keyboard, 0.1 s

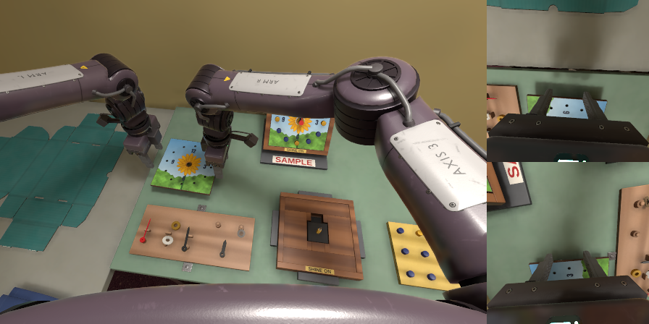R -62 590 382, 0 100 0, -18 0 -98, 60. L -271 590 418, 0 100 0, 18 0 98, 60. Base. Head 0 56. Camera 660, 0 83 55, 100 0 0

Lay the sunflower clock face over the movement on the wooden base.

R> f3 L> f3
